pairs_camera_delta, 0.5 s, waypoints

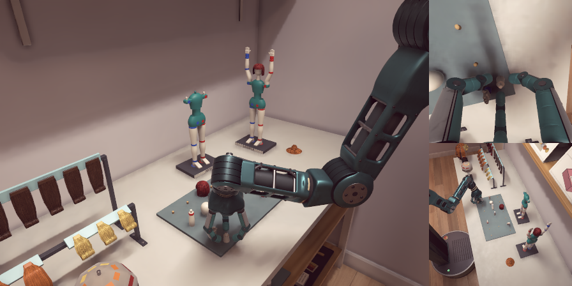R 32 241 790, 3 90 44, 3 44 -90, 34, tips 0 -25 152, 22 13 151, -22 13 151. Base. Camera 596, -2 -90 -44

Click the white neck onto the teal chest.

position x=+0 y=+6 z=+3 rotation rx=+0.0 ry=+0.0 rz=+0.1 grip=-3 thumb thumb_x=+0 thumb_y=+1 thumb_z=+1 index index_x=-1 index_y=+0 index_z=+1 middle middle_x=+1 middle_y=+0 middle_z=+1 | base forward=+0 left=+0 turn_left=+0.0
